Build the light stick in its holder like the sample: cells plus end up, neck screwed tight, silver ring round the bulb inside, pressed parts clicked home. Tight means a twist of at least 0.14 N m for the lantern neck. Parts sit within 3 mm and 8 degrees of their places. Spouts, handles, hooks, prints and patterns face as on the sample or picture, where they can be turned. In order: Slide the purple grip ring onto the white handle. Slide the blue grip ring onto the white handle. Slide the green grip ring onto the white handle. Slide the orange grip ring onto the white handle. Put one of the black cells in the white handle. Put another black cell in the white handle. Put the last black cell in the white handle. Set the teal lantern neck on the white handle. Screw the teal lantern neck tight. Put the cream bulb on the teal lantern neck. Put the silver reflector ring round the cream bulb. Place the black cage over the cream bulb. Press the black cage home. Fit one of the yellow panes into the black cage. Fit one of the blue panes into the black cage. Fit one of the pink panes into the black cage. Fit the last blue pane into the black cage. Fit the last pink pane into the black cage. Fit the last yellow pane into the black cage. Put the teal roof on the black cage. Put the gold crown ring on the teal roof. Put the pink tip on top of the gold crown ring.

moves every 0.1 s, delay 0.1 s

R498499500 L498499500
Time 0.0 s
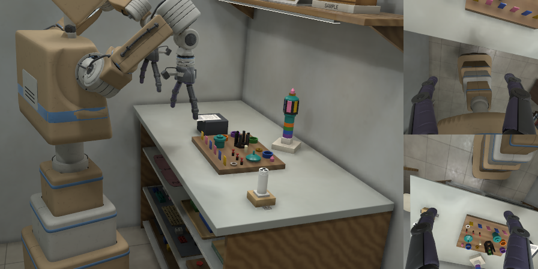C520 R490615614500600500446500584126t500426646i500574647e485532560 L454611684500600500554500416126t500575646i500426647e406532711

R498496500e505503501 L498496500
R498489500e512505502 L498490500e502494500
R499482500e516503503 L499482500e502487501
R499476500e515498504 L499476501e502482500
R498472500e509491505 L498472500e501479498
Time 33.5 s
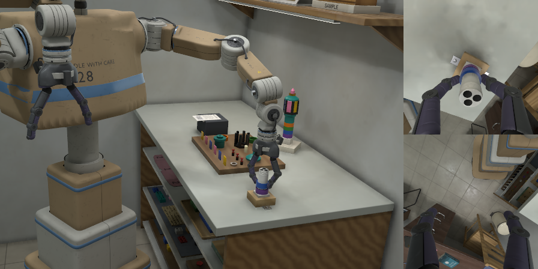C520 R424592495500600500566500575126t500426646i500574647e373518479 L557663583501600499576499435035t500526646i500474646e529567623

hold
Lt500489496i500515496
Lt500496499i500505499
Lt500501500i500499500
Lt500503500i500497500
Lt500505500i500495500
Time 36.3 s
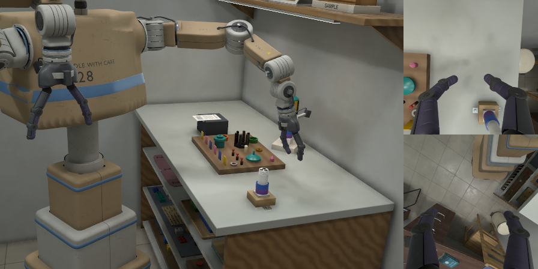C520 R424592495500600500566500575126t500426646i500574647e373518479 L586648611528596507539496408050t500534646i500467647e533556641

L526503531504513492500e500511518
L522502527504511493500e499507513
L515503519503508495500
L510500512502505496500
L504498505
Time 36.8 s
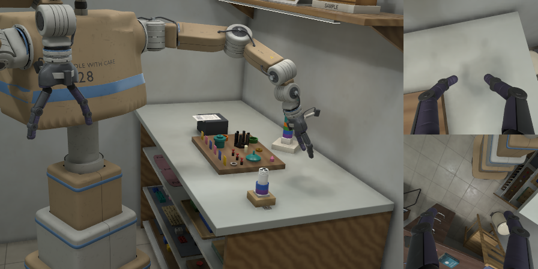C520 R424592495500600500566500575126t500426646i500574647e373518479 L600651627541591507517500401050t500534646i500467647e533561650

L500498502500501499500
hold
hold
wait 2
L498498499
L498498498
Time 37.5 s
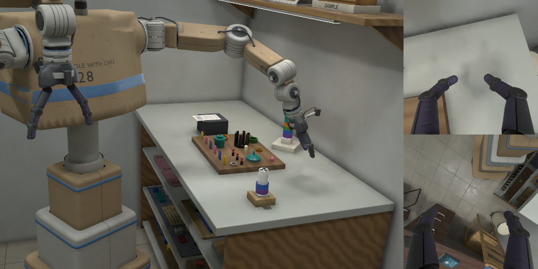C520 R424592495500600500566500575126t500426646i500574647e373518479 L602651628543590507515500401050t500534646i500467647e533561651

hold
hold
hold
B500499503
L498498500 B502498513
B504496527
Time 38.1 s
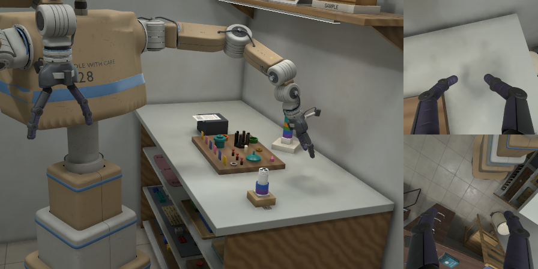C520 R424592495500600500566500575126t500426646i500574647e373518479 L602651628543590507515500401050t500534646i500467647e532561651

B505494541
B506493552
B508492561
B509491568
B509490572
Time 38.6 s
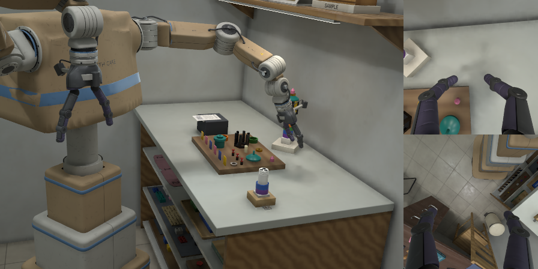C520 R441592494500600500553500585126t500426646i500574647e393518470 L594651655542590514531500405050t500534646i500467647e522561666

B509490572
B509491571
B508492564
B507492556
B505493544
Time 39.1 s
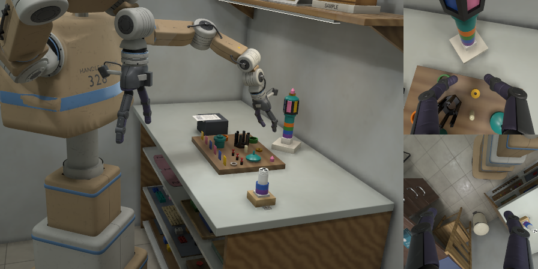C520 R468592499500600500528500596126t500426646i500574647e428518464 L573651694536590524555500416050t500534646i500467647e500561687

B504496531
B502498519
hold
hold
hold
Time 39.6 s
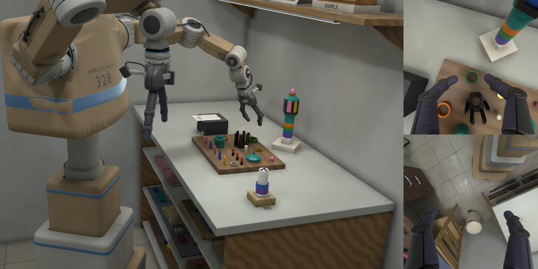C520 R477592503500600500518500598126t500426646i500574647e441518463 L562651708534590528563500423050t500534646i500467647e490561693

hold
hold
hold
hold
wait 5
L499504499
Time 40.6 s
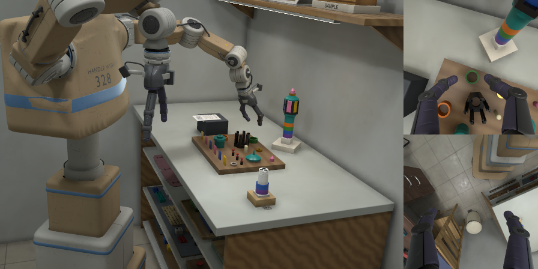C520 R477592503500600500518500598126t500426646i500574647e441518463 L562651708534590528563500423050t500534646i500467647e490561693

L499511499
L499518498
L500523497e504522490
L500524498500501499500
L499523499
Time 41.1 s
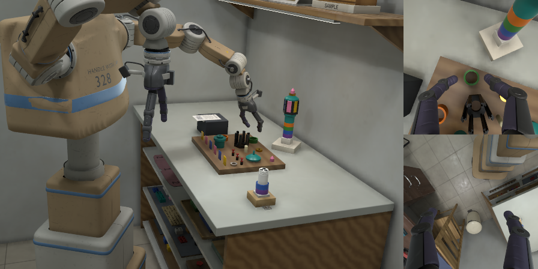C520 R477592503500600500518500598126t500426646i500574647e441518463 L562660708534590528563500423050t500534646i500467647e492567690

L499517499
L499513499
L499510499
L499508499
L498504499
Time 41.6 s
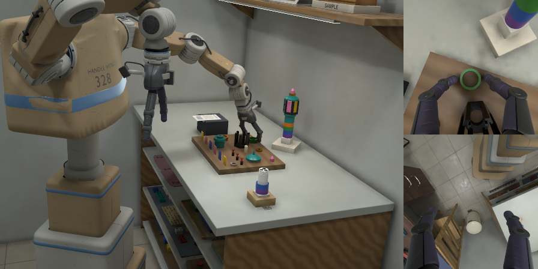C520 R477592503500600500518500598126t500426646i500574647e441518463 L563670707534590527563500422050t500534646i500467647e493575686

hold
L498498499
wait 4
L498498500
hold
hold
hold
Lt500495500i500505500
hold
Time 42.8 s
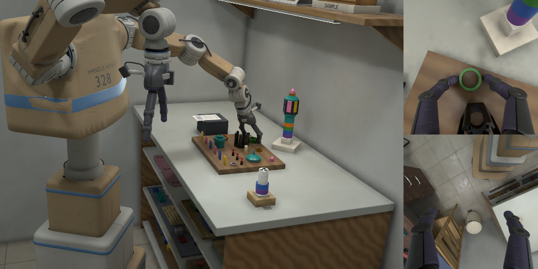C520 R477592503500600500518500598126t500426646i500574647e441518463 L562671708534590527563500422050t500534646i500467646e493576685

Lt500495500i500505500
Lt500495500i500505500
Lt500495500i500505500
Lt500495500i500505500
Lt500497499i500505499
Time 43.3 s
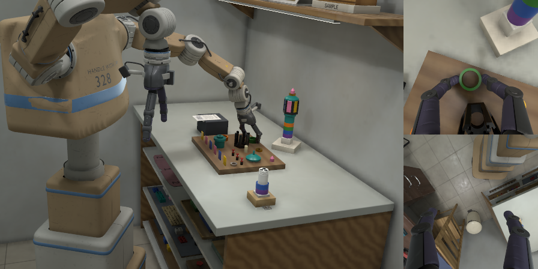C520 R477592503500600500518500598126t500426646i500574647e441518463 L562671708534590528563500422038t500527646i500472647e493576685

Lt500493497i500513496
Lt500488496i500520494
Lt500491497i500514496
L498495499t500495499i500508498
L498489499
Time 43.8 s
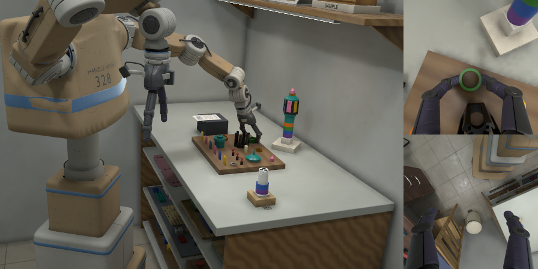C520 R477592503500600500518500598126t500426646i500574647e441518463 L562671708534590527563500422036t500526646i500473646e493576685

L498480500
L498470500
L498463497
L498459492500501500500t500494498i500509498
L496466480500503501500
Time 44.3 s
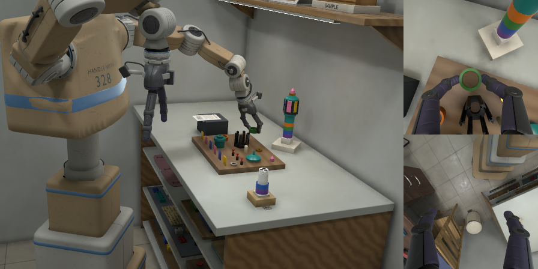C520 R477592503500600500518500598126t500426646i500574647e441518463 L562658707535590527562499422036t500526646i500473646e491568691

L494480463500506501500t500492498i500511497
L494490452500508500500t500491498i500513497
L494494448500508500500t500490497i500515496
L493495448500508501500t500491498i500513497
L493495449500508501500t500495499i500508498
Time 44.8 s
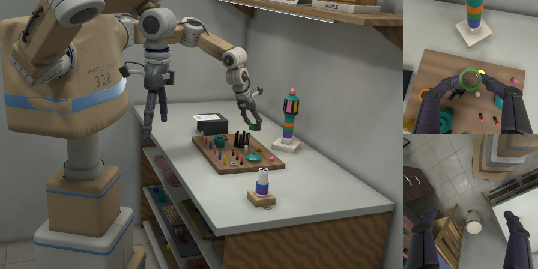C520 R477592503500600500518500598126t500426646i500574647e441518463 L559650685538590523552500415035t500526646i500473646e491560692

L494495449500508500500
L494495448500508500500e514496478
L493495448500508500500e514497475
L493495449500508500500e513499473
L493495450500508501500e513500472
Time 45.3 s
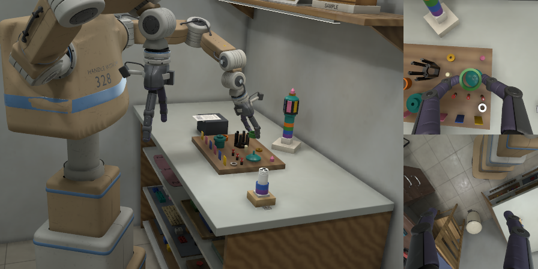C520 R477592503500600500518500598126t500426646i500574647e441518464 L556648657541590517539500408036t500526646i500473646e497559682

L494495449499509501500e512498470
L494495450499509500500
L494494449500508500500
L493496450500508500500
L493495450499508500500
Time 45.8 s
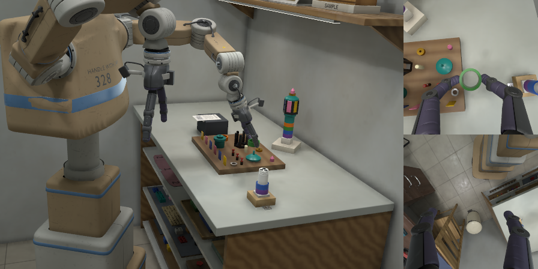C520 R477592503500600500518500598126t500426646i500574647e441518463 L553646628542590511523500403036t500526646i500473646e502558666

L493495450500508500500
L494495450500508500500
L494495450499508500500
L494495451499508499500
L494495455500508499500
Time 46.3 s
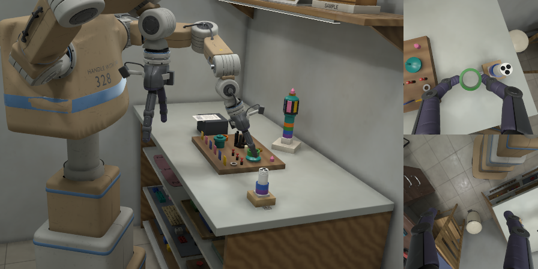C520 R477592503500600500518500598126t500426646i500574647e441518463 L549644600543590504508500400036t500526646i500473646e504558646

L494496460500507500500
L495496470500505500500
L497497480499504500500
L498498490
hold
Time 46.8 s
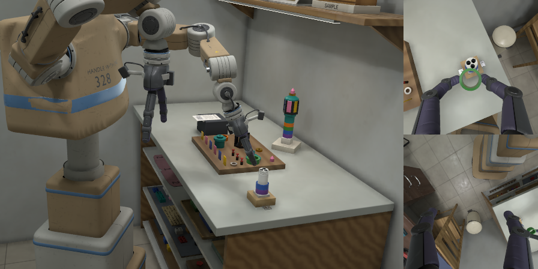C520 R477592503500600500518500598126t500426646i500574647e441518463 L547643583544590500499500400036t500526646i500473646e501558631

L499498500
hold
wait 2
L499499502
L500499504
hold
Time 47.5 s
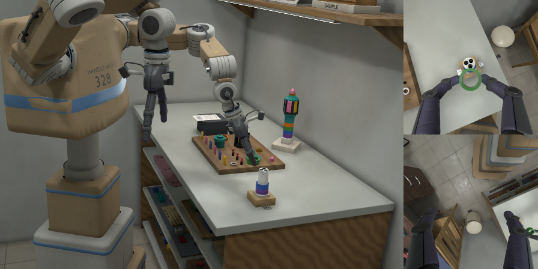C520 R477592503500600500518500598126t500426646i500574647e441518463 L547643582544590499498500400036t500526646i500473646e501558630

hold
hold
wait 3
L505501502
L512502502
L517503501500500499500
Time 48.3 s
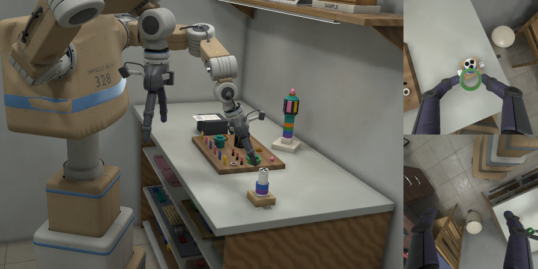C520 R477592503500600500518500598126t500426646i500574647e441518463 L548643583544590499498500400036t500526646i500473646e501559630

L518503501
L512504501t500493498i500509498
L505505502t500494498i500508498
L501505502
L499506501
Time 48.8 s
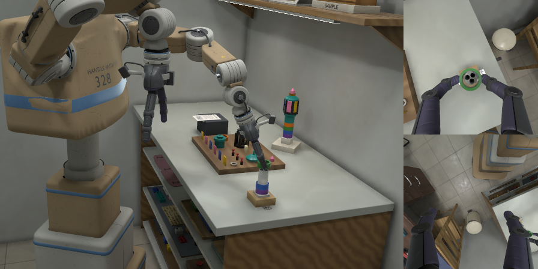C520 R477592503500600500518500598126t500426646i500574647e441518463 L556646583544590499498500400036t500526646i500473646e500562626

L499506501
L499507501
L499511502
L498515502
L498517502
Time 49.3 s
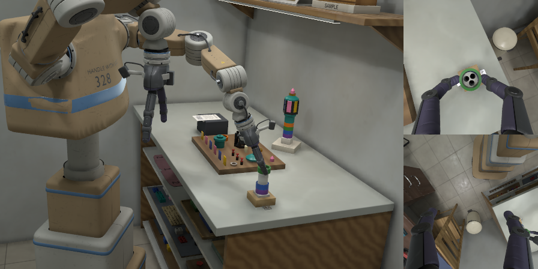C520 R477592503500600500518500598126t500426646i500574647e441518463 L556651582544590499498500400036t500526646i500473646e499565625

L499517501
L499513501
L498509501
hold
hold
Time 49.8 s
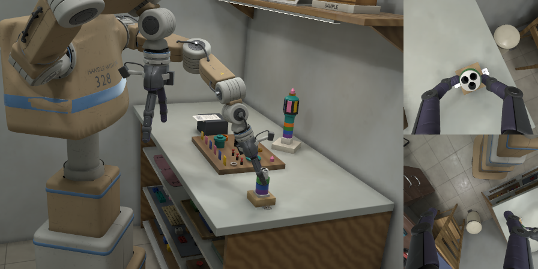C520 R477592503500600500518500598126t500426646i500574647e441518463 L556660582544590499498500400036t500526646i500473646e498571623

hold
L499499502t500497499i500504499
Lt500501500i500501500
Lt500502500i500498500
Lt500504500i500496500
Lt500506500i500494500
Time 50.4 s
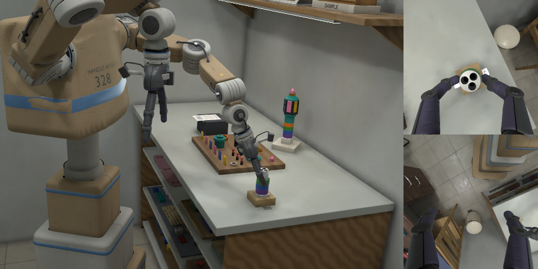C520 R477592503500600500518500598126t500426646i500574647e441518463 L556660582544590499498500400040t500528646i500472646e498571623

Li500496500
hold
hold
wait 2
L498494501
L498486501
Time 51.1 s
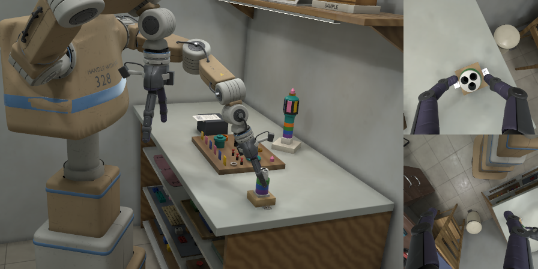C520 R477592503500600500518500598126t500426646i500574647e441518463 L556660582544590499498500400049t500534646i500468646e498571623

L498475502
L499465502
L497465511500499501500
L493475527500498503500
L491487541499498504500
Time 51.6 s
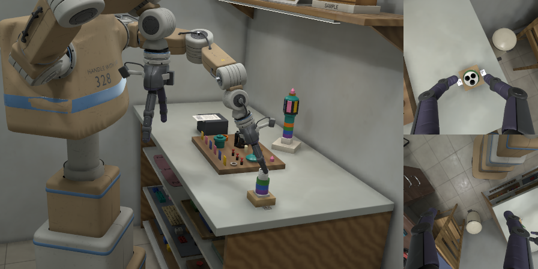C520 R477592503500600500518500598126t500426646i500574647e441518463 L556647584544590499499500400049t500534646i500467646e500562628

L489497549499497504500
L488502554500496505500
L488503554500497505500
L487503553499497505500
L487503554499496505500
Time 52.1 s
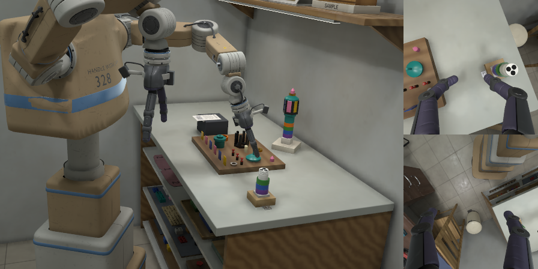C520 R477592503500600500518500598126t500426646i500574647e441518463 L552645607538592500503499400049t500534646i500467646e504558654

L488503552500496505500
L488503552500497505500
L488503553500497506500
L488502553499496505500
L489502552499496505500
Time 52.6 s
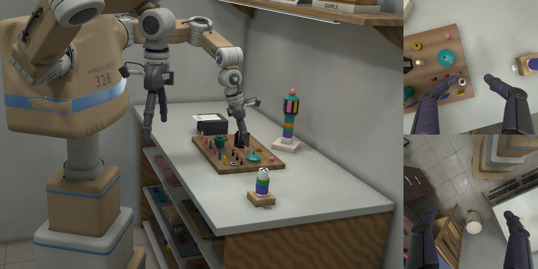C520 R477592503500600500518500598126t500426646i500574647e441518463 L545647639529596501510498401049t500534646i500467646e498557678

L488503553500496505500e482498530
L488503552500497505500e483497527
L488502552500497505500
L488502551500496504500
L488502552500496504500
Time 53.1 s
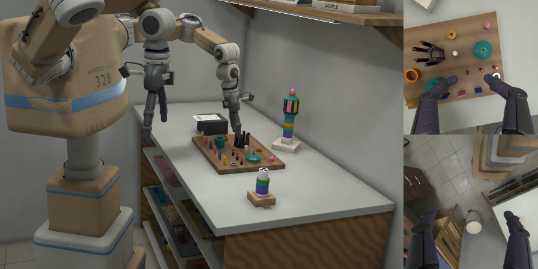C520 R477592503500600500518500598126t500426646i500574647e441518463 L540649667520598502517498401049t500534646i500467646e488557696

L488502553499496505500
L488502552499497505500
L488503552500497504500
L488504551500496504500
L490509544500496505500
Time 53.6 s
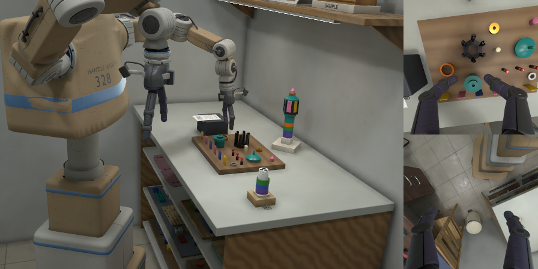C520 R477592503500600500518500598126t500426646i500574647e441518463 L534652696511599501524499403049t500534646i500467646e478558706

L493518530499495506500
L496522517499495506500
L498518506500497505500
L499510501500498502500
L499503499
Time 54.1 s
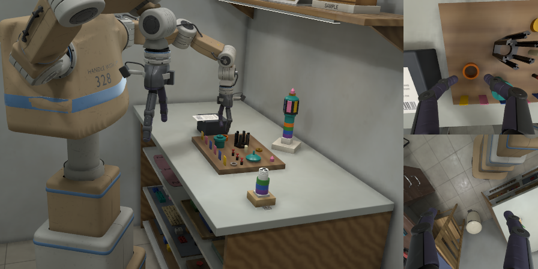C520 R477592503500600500518500598126t500426646i500574647e441518463 L531661711501600500531500405049t500534646i500467646e484564701

hold
hold
hold
hold
hold
L498498497
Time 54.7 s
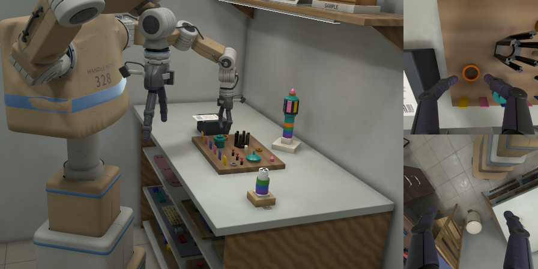C520 R477592503500600500518500598126t500426646i500574647e441518463 L531662711501600500532500405049t500534646i500467646e484565700

L498497497
L498497498
hold
hold
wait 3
L498504499
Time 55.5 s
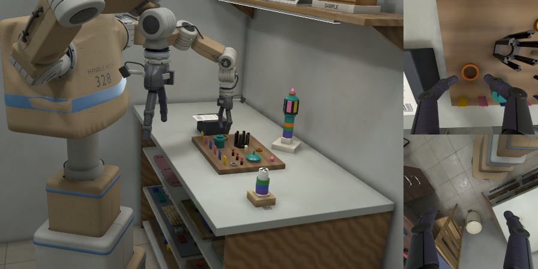C520 R477592503500600500518500598126t500426646i500574647e441518463 L531662711501600500532500405049t500534646i500467646e484565700

L498511499
L499514499
L499513499
L498511499
L498509499
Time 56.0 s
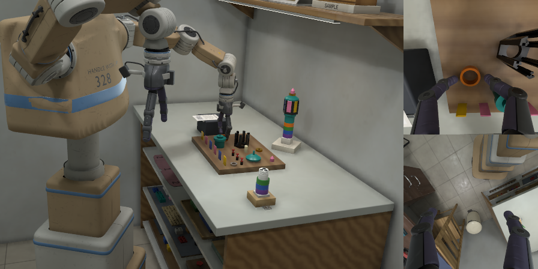C520 R477592503500600500518500598126t500426646i500574647e441518463 L531669711500600500532500405049t500534646i500467646e485569698

L499504499500500500500
hold
hold
Lt500495500i500505500
hold
Lt500495500
